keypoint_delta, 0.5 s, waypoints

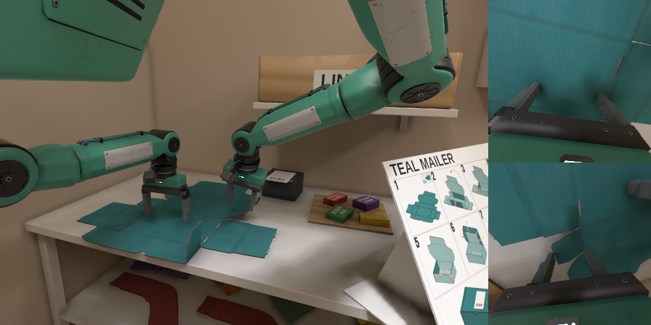R -4 327 774, -9 95 31, -93 -19 31, 57. L -214 362 761, 0 100 0, -96 0 29, 109. Base. Camera 377, 0 26 97, 100 -2 0

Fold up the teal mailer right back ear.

R459483513436495523474476510 L500513498493498500502501499 B500500500
